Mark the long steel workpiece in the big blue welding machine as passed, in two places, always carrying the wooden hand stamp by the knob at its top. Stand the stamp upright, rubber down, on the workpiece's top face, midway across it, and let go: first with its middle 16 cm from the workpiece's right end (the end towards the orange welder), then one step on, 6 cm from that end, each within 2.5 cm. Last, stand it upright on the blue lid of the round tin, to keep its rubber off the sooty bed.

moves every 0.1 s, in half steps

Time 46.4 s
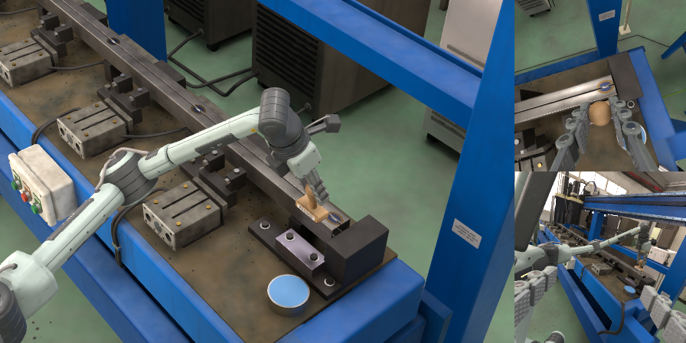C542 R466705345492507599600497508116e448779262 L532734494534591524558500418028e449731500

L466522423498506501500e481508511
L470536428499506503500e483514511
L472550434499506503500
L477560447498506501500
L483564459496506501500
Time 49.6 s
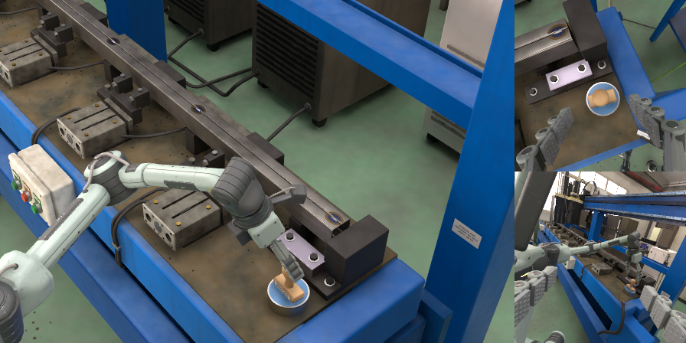C542 R466705345492507599600497508116e448780262 L518748470534592519551500414092e440736504

L475428484498500505525e516460490
L477432485498500505500e502442495
L479438488498500505509e492436496
L482452492e489448498
L487466494499500503500e492462496
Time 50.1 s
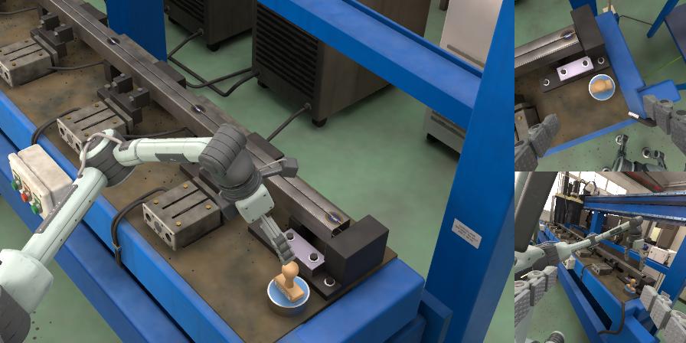C542 R466705345492507599600497508116e449780262 L512732466530594518551500414116e440722503

L495482498e497478497
Le497490499
hold
hold
hold
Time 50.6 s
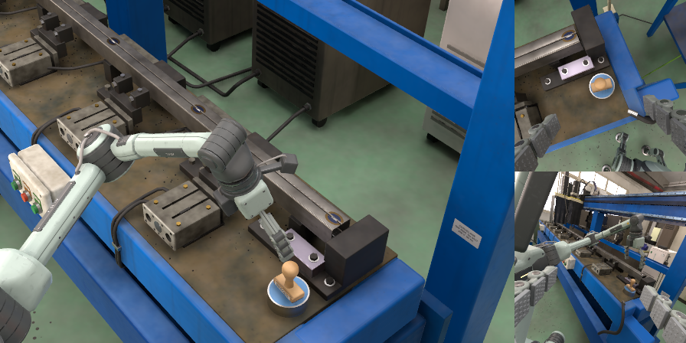C542 R466705345492507599600497508116e449780262 L511731466529594518551500414116e439719503

hold
hold
hold
hold
hold
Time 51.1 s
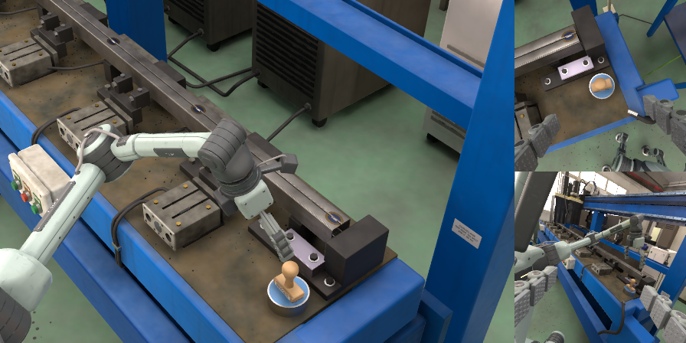C542 R466705345492507599600497508116e449780262 L511731466529594518551500414116e439719503

done
